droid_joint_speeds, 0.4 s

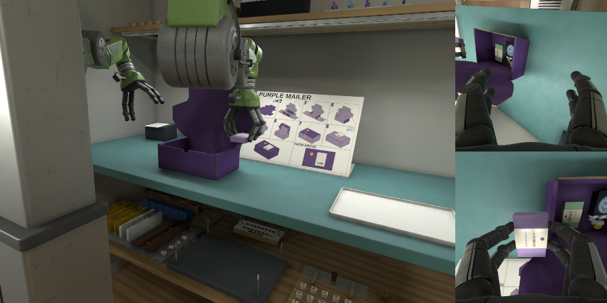R joints -17 -5 82 27 48 -132 -24, 522 -64 136, 0 -1 -100, 0 100 -1, 48, tips 19 -32 146, 18 32 146, -18 32 146, -18 -32 146. L joints 33 9 79 13 95 -157 -37, 504 346 190, -1 -50 -87, -17 86 -49, 126, tips 18 74 147, 18 -73 146, -18 -74 146, -18 74 146. Torso joints 793. Base. Camera -310 -454 320, 85 46 -25, 48 -88 3

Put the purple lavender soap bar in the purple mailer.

[-0.50, 0.63, -0.54, -0.30, -0.21, 0.34, 0.29, 0.73, 0.000, 0.000, 0.000, 0.000, 0.000, 0.000, 0.000, 0.000, 0.000, 0.000, 0.000, 0.000, 0.00, -0.01, 0.01, 0.00, 0.00, 0.00, 0.00, 0.00, 0.000, 0.000, 0.000, 0.000, 0.000, 0.000, 0.000, 0.000, 0.000, 0.000, 0.000, 0.000, 0.000, 0.000, 0.000, 0.000]
